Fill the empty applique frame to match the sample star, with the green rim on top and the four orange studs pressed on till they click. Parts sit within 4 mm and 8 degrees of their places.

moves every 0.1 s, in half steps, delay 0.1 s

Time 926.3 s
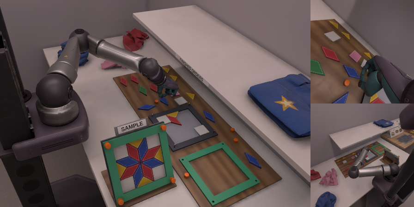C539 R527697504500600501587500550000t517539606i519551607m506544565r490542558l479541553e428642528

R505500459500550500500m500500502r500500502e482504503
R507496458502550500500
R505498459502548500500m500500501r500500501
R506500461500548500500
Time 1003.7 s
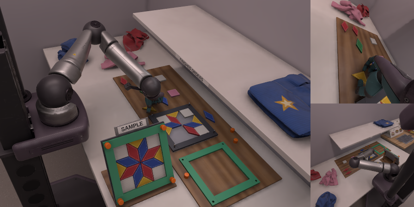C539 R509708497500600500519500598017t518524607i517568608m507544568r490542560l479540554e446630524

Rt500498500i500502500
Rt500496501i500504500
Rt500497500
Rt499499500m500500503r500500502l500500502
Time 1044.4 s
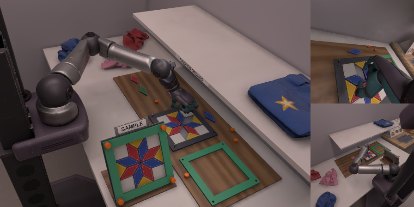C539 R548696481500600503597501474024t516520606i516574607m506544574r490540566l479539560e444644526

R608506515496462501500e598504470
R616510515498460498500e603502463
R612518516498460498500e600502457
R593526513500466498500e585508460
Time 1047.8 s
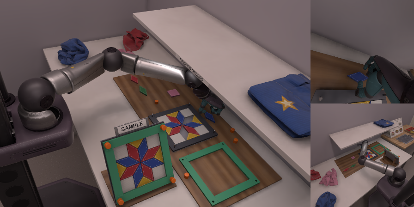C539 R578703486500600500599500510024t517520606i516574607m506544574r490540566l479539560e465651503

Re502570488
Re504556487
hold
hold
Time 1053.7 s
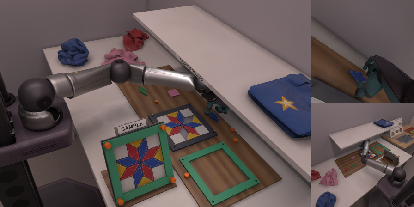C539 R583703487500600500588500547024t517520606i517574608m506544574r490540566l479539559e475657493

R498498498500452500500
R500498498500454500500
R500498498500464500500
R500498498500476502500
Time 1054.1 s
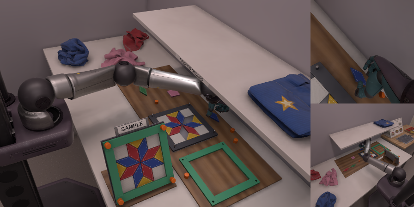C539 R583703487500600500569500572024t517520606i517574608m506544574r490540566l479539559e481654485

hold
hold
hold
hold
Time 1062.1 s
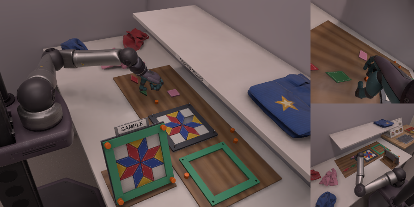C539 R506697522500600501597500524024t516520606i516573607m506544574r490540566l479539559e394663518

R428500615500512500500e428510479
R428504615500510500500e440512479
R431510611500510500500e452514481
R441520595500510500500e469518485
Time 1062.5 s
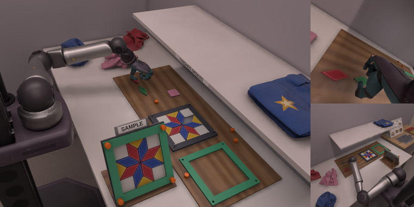C539 R494698542500600500599500517024t516520606i516573607m506544574r490540566l479539559e384665515

R453528573500508500500
R471526543
R485518521500502500500
R495508507
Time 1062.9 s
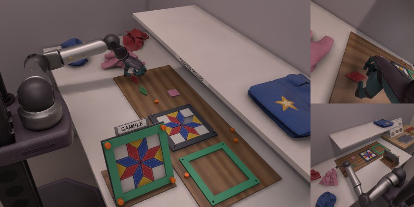C539 R488702552500600500599500514024t516520606i516573607m506544574r490540566l479539559e381667513

hold
hold
hold
R499502496
R500506498
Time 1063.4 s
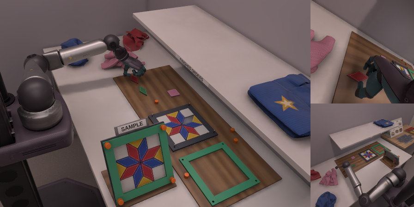C539 R488703553500600500599500513024t516520606i516573607m506544574r490540566l479539559e381668513

R500516498
R500524498e496500499
R499524496e496492501
R500516498e492486501
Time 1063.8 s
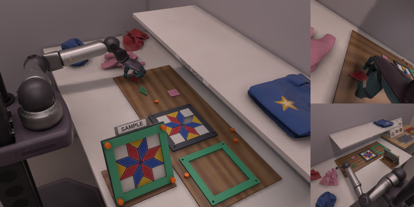C539 R488707553500600500599500513024t516520606i516573607m506544574r490540566l479539559e380668513

Re494488501
hold
hold
Rt501504500i501495500
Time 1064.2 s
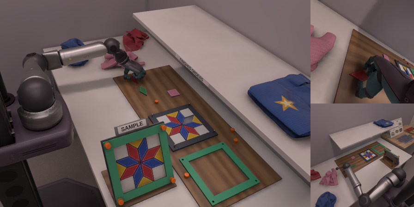C539 R488708553500600500599500514024t516520606i516573607m506544574r490540566l479539559e380666513

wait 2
Rt500503500i500495500
hold
Rt500499500i500499500
R499500496t500502499i501497498m500500498r500500498l500500499
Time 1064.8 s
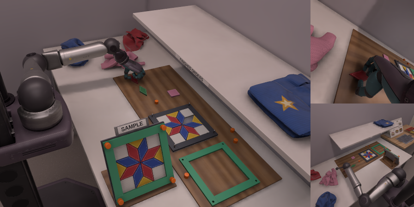C539 R488708553500600500599500513018t517523607i517568608m506544574r490540566l479539559e380666513

Rm500500497r500500497l501500497
Rt500504499i500496499m500500497
R500492498i500495499m500500497r500500497
R500482498m500500497r500500497l500500498
R505462491500502500500m500500497l500500498
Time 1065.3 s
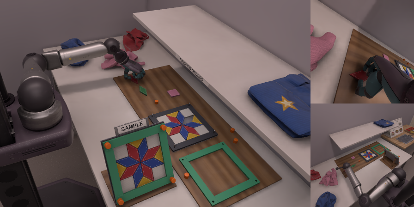C539 R488707553500600500599500513017t517524607i517568608m506544570r490540563l479539556e380666513

R511446482502506500500m500500497r500500497l500500498e505478507
R530444461502516500500e518480511
R549456439502528500500i501495498m500500497r500501498l500501498e529486514
R568474418500538500500e545492517
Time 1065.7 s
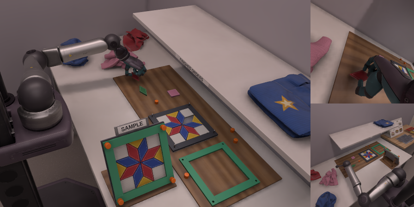C539 R490700550500600500599500510017t517524607i517568608m506544567r490540560l479539554e381663514

R579488404500544500500e558496519
R586494397500548500500m500501499r500501499l500501499e566504518
R588498392502550500500e574506516
R588498392502550498500e583506515
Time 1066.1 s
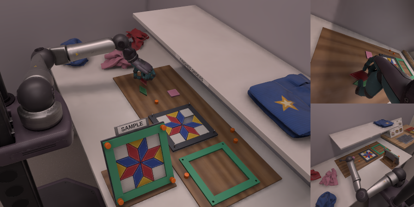C539 R503697536500600501599500486018t517524607i517568608m506544565r490541558l478541553e390661517

R588500392502548500500r499501499e585504512
R588498392500548500500e593502509
R588498392500548500500e596504505
R586498393500550498500e599502500
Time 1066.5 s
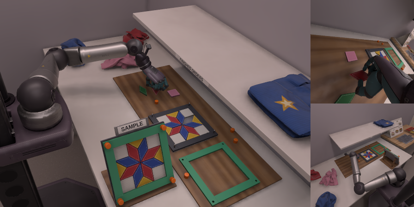C539 R520697515500600502589500455018t517524607i517568608m506545564r490542557l478541552e409662520

R586498393500550498500e607500495
R586498393500550498500e610496490
R588498392502548498500e615494483
R586504395502548498500e617496475
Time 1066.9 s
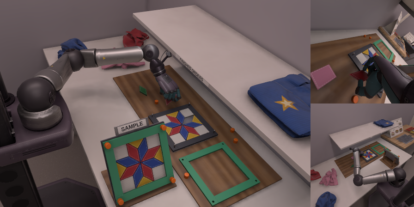C539 R535697497501600501572500430018t517524607i517568608m506545564r489542557l478541552e428661519

R583510399502546498500e614502467
R571520411500540498500e600506465
R555530430500532498500e578512467
R535528456500520498500e551514475
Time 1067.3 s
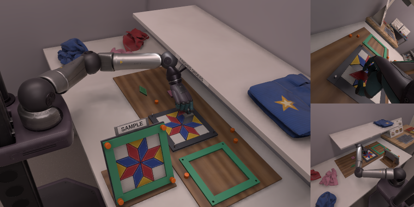C539 R547699483502600501553500415018t517524607i517568608m506545564r489542557l478541552e442661514

R516520475
R504510489
hold
R500500498
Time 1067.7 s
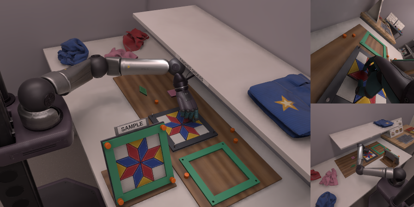C539 R552703477503600501546499411018t517524607i517568608m506545564r489542557l478541552e448663511

hold
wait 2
R500498498500502502500
R500500500501502504500
R502500500499504504500
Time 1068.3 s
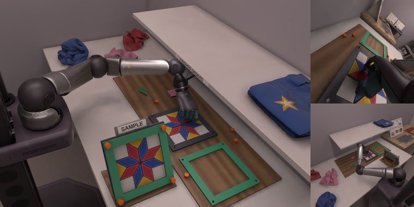C539 R552703477503600501545500411018t517524607i517568608m506545564r489542557l478541552e448663511

R500502500
R500504500498502502500
R500506500
R500508498
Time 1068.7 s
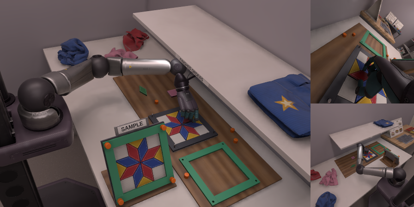C539 R552704477501600500544499410018t517524607i517568608m506545564r489542557l478541552e449663511

R499508496
R499506496
R502506498
R502504498500498500500
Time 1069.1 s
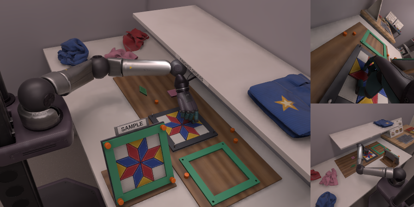C539 R552705477501600500544499410018t517524607i517568608m506545564r489542557l478541552e450663511

Rt499502499i501496498
Rt500501500i500499500
Rt500499500i500501500
Rt500496500i500503500
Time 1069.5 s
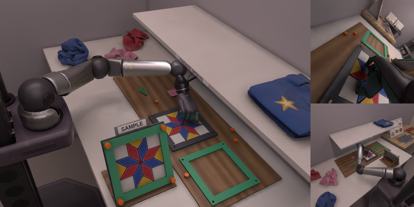C539 R553706477500600500545499411018t517524607i517568608m506545564r489542557l478541552e450664510

Ri500504500
Rt500498500m500499504r500500502l501498502
Ri499502500m500499507r501497504l501498503
R500494498m500499507r500499506l501498503
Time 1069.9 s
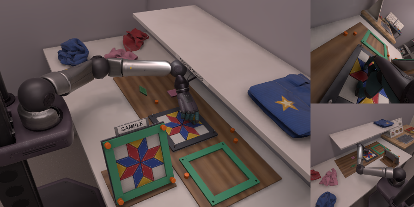C539 R553706477501600500545499411023t517520607i517572608m506544566r490542558l478540553e450664510

R499486496t500501499i500499499m500500506r500499507l500499506
R501472492t500504499i501496499m500500503r500501504l500500504
R501458484t500502500i500499500m500500502r500500503l500500503e512486498
R506456461t500503499i500498499r500501500
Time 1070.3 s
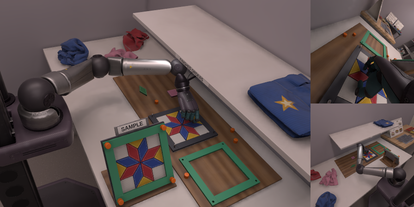C539 R553702477501600500545499411019t517523606i517570607m506543573r490540565l478539559e450662511

R512462435t500501500i500501500r500500501
R517476408
R520488389e545490476
R522496377t500499500e552496469
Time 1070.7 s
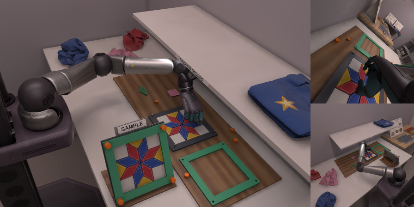C539 R555697466501600500545499411018t517524606i517571607m506543574r490540566l478539559e453659509

R524500372502500502500e557498462
R524506374e556496460
R523514379e554498459
R518522400e544508462
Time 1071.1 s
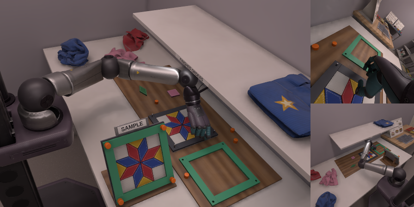C539 R559698445499600501545501411019t517523606i517571607m506543574r490540566l478539559e463658504

R512528423e535512468
R507524454
R504518477
hold
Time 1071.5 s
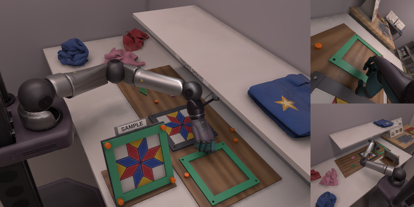C539 R562702432499600501545501411019t517523606i517571607m506543574r490540566l478539559e470660498

hold
R498500498
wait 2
R498494498t499492502i499508501
R498488498t499494500i499506500
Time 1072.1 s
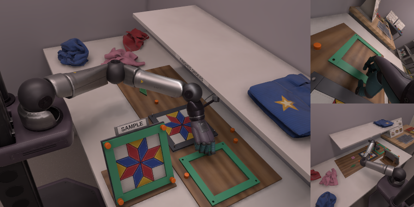C539 R562703432500600501545501411019t517523606i517571607m506543574r490540566l478539559e470660498

R500478498t498489508i498514512
R500472498t499489514i499512516
R499476496498500498500t500488515
R499486494t500493509i500503505
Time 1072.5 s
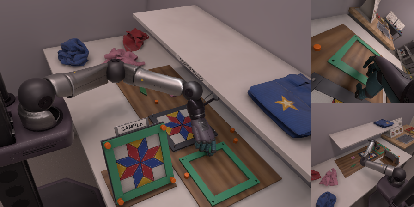C539 R562700432499600501545501411038t516512614i515586619m506543574r490540566l478539559e470658498

R500494486491500495500
R500498478487498494500t500499500
R502500473482498491500t500499500
R502500473484498490500
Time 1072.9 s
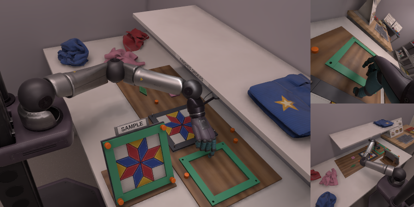C539 R562698429502600495545495411046t516505623i515589624m506543574r490540566l478539559e469660498

R501502480487500492500e493534497
R500504486
R501512492
R499518496
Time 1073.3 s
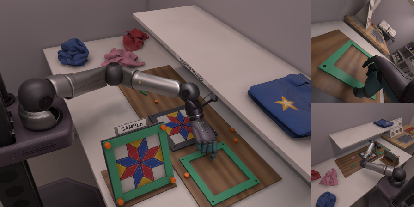C539 R562699426506599488545487412047t516504623i515589624m506543574r490540566l478539559e468664498

R500522498
R500520498
hold
R501506494
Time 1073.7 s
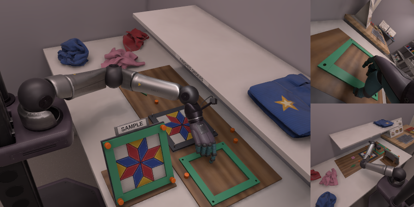C539 R563703426506599488545486412047t516504623i515589624m506543574r490540566l478539559e467666498

R504500489
R508500485
R508498485t498501500
R506498487
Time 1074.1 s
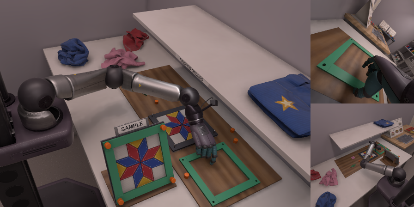C539 R563703425506599488545486412048t515503623i515589624m506543574r490540566l478539559e468666497

hold
R499496496
R498488500
R496478501t501500500i500497495
